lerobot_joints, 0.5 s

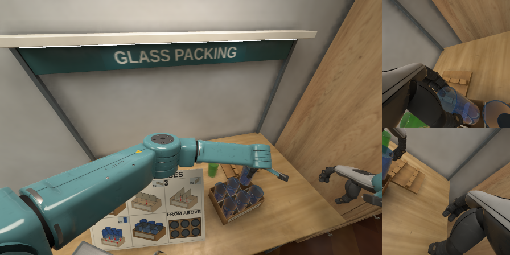R joints 65 77 -77 109 -118 46 -149, 466 -372 228, 0 0 -100, 98 17 0, 58, tips 15 10 124, 22 84 126, 4 83 125. L joints 72 -10 -92 62 36 -69 74, 514 -124 173, 0 0 -100, -99 15 0, 47, tips 15 -13 124, 21 -76 125, 4 -76 126. Torso joints 466. Base. Camera 109 24 685, 75 22 -63, 28 -96 0
{"right_j1.pos": 64.9, "right_j2.pos": 77.0, "right_j3.pos": -76.8, "right_j4.pos": 109.1, "right_j5.pos": -118.4, "right_j6.pos": 46.1, "right_j7.pos": -148.9, "right_grip.pos": 61, "right_thumb_x.pos": 15.2, "right_thumb_y.pos": 10.1, "right_thumb_z.pos": 124.4, "right_index_x.pos": 21.6, "right_index_y.pos": 83.6, "right_index_z.pos": 125.8, "right_middle_x.pos": 4.2, "right_middle_y.pos": 83.3, "right_middle_z.pos": 125.4, "left_j1.pos": 71.7, "left_j2.pos": -9.6, "left_j3.pos": -91.6, "left_j4.pos": 62.0, "left_j5.pos": 35.6, "left_j6.pos": -68.5, "left_j7.pos": 74.0, "left_grip.pos": 49, "left_thumb_x.pos": 14.7, "left_thumb_y.pos": -13.4, "left_thumb_z.pos": 124.3, "left_index_x.pos": 20.8, "left_index_y.pos": -75.5, "left_index_z.pos": 125.4, "left_middle_x.pos": 3.6, "left_middle_y.pos": -76.1, "left_middle_z.pos": 125.7, "t1.pos": 466.0, "forward.pos": 0.0, "left.pos": 0.0, "turn_left.pos": 0.0}

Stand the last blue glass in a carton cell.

{"right_j1.pos": 64.9, "right_j2.pos": 77.0, "right_j3.pos": -76.8, "right_j4.pos": 109.2, "right_j5.pos": -118.4, "right_j6.pos": 46.1, "right_j7.pos": -148.8, "right_grip.pos": 61, "right_thumb_x.pos": 15.2, "right_thumb_y.pos": 9.9, "right_thumb_z.pos": 124.4, "right_index_x.pos": 21.5, "right_index_y.pos": 84.0, "right_index_z.pos": 125.8, "right_middle_x.pos": 4.2, "right_middle_y.pos": 83.5, "right_middle_z.pos": 125.4, "left_j1.pos": 65.0, "left_j2.pos": -12.6, "left_j3.pos": -93.3, "left_j4.pos": 52.4, "left_j5.pos": 30.0, "left_j6.pos": -61.2, "left_j7.pos": 73.9, "left_grip.pos": 34, "left_thumb_x.pos": 15.5, "left_thumb_y.pos": -27.9, "left_thumb_z.pos": 122.5, "left_index_x.pos": 20.3, "left_index_y.pos": -66.7, "left_index_z.pos": 124.2, "left_middle_x.pos": 3.9, "left_middle_y.pos": -70.6, "left_middle_z.pos": 124.4, "t1.pos": 466.1, "forward.pos": 0.1, "left.pos": -0.1, "turn_left.pos": 0.0}
